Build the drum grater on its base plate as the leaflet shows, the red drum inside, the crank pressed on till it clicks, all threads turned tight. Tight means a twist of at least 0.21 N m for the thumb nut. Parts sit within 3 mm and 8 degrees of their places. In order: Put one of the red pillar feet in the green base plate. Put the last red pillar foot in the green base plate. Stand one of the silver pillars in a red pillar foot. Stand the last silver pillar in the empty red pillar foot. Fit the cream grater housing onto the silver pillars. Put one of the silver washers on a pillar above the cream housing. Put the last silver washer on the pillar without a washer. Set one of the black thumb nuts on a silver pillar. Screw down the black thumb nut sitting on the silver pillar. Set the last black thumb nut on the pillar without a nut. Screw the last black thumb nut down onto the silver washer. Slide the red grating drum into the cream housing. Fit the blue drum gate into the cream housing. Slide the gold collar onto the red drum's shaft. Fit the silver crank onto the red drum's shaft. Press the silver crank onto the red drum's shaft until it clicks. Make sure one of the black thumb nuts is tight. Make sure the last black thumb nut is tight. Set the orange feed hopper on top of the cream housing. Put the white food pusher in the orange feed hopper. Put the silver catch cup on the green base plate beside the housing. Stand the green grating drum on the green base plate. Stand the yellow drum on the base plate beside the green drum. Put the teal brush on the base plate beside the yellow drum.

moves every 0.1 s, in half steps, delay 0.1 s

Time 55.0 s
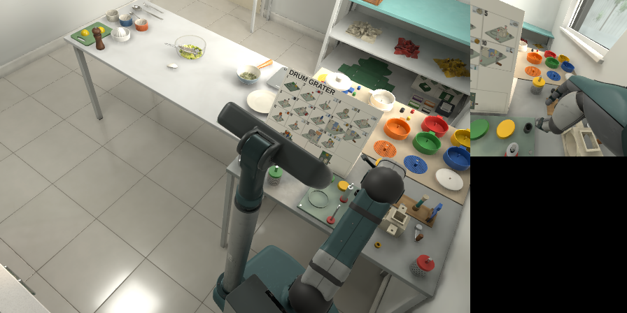C552 R655782456484594530589500546020t515522624i515571625m506543574e597678370

R618546518501512499500
R617546516501512499500
R608540516501510499500
R596530514501508499500
R567516509501506499500
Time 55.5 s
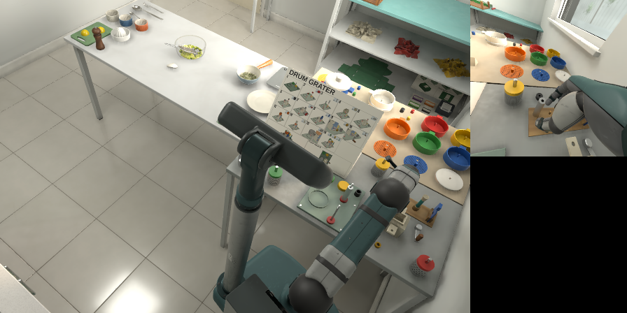C552 R685793461487594531593501536020t515522624i515571625m506543574e612700377

R541508504
R523502501501502499500
R513500499
hold
hold
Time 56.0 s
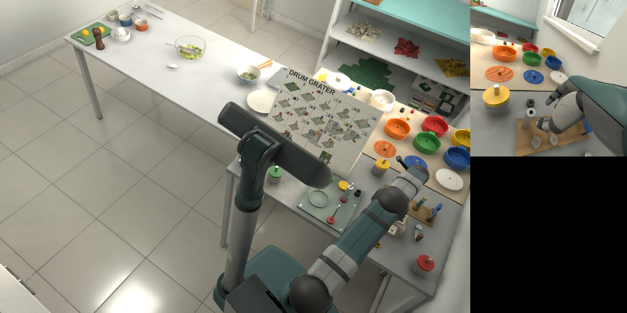C552 R695795463489594532594500533020t515522624i515571625m506543574e617710378

R500500500
hold
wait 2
R490514522500496500500
R484528539500494500500
R487544533
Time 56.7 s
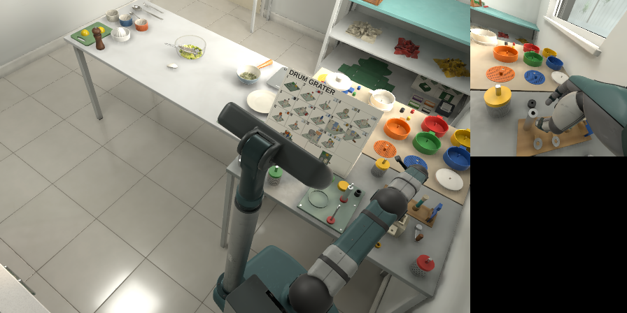C552 R694797465488594532594500535020t515522624i515571625m506543574e617711378

R494546514t500505500i500496500
R499534501
R500518500t500505500i500496500
R500506500t500501500i500498500
Rt501505499i501495499m500500499
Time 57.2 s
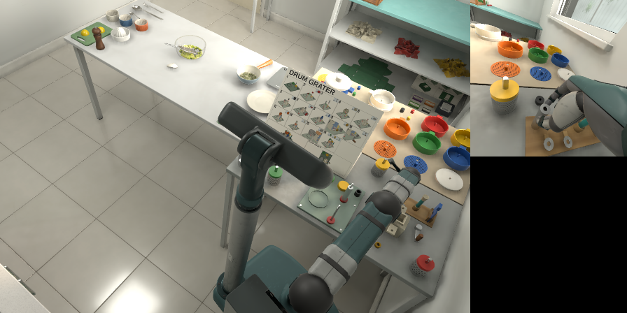C552 R693805468488594532593500536013t515527624i515568625m506543574e617720381

Rt500501500i500499500m500500501
Rt500505499i500495499m500500499
Rt500502501i499497501m500500501
Rt500503500
Rt500499500i500501500
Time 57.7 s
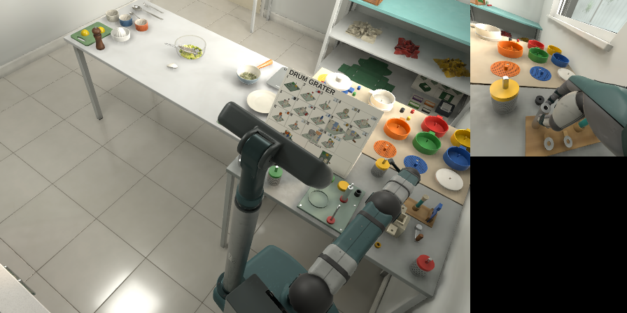C552 R693805468488594532593500536008t515530624i515564626m506543573e617720381

Rt501504498i501497498m500501499
Rt500506498i501494497m500500497
hold
Rt500506499m500500497
Rt501506499m500500497
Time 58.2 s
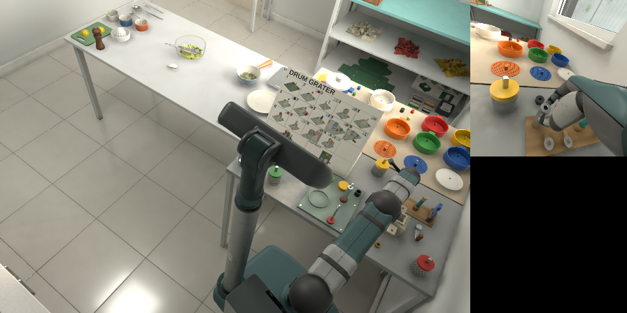C552 R693805468488594532593500536007t515531624i516563624m506543572e617720381

Rm500500497
Rm500500497
R500496500m500500497
R500476500
R499454499m500500497
